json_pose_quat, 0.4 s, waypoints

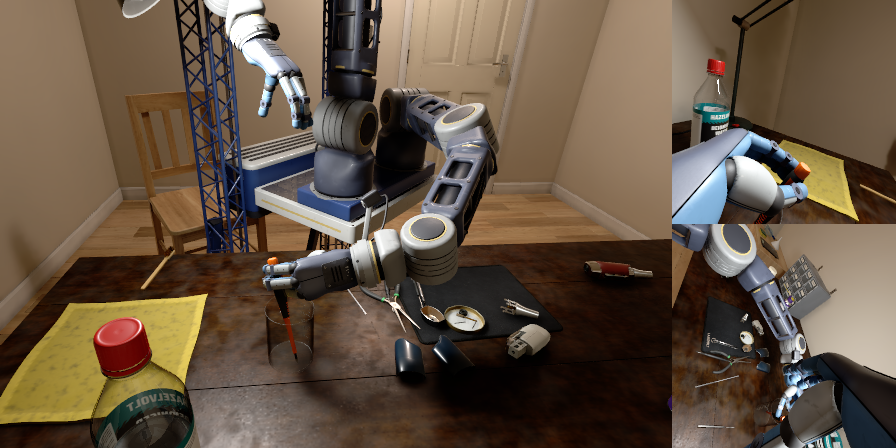R 258 -383 319, 0 0 -100, 100 0 0, 81, tips 13 -10 103, 18 89 104, 3 90 105, -11 90 102. L 377 -522 137, -90 -5 -43, 0 99 -13, 12, tips 13 -26 104, 20 -50 106, 5 -52 105, -9 -36 46. Camera 724 -838 452, -54 71 -45, 78 62 3
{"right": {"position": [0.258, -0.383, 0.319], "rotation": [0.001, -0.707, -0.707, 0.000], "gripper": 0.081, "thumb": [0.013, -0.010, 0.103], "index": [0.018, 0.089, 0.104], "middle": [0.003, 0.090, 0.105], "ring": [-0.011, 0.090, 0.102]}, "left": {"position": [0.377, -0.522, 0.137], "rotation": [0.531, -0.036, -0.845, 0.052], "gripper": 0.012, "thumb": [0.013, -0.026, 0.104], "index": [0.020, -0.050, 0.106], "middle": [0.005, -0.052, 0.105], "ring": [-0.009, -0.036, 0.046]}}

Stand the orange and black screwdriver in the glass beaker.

{"right": {"position": [0.258, -0.382, 0.320]}, "left": {"position": [0.378, -0.521, 0.137], "rotation": [0.526, -0.030, -0.849, 0.051], "gripper": 0.022, "thumb": [0.012, -0.020, 0.105], "index": [0.020, -0.056, 0.106], "middle": [0.005, -0.057, 0.105], "ring": [-0.009, -0.035, 0.047]}}
